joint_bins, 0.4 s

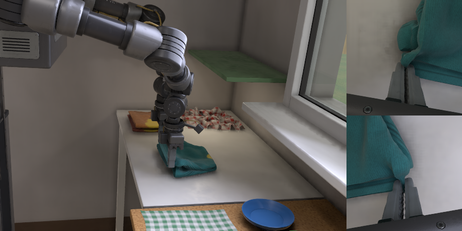R joints 77 2 -121 74 -57 -4 -21, 504 -63 792, 0 0 -100, 10 -100 0, 5. L joints 79 15 -123 86 -53 -8 -13, 491 153 791, 0 -1 -100, 9 -100 1, 3. Torso joints 821. Base. Camera 316 -1285 1386, 14 94 -32, 99 -12 8

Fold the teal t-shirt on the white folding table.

145 130 137 135 115 139 131 6 145 133 136 138 115 139 132 8 128 128 128 128
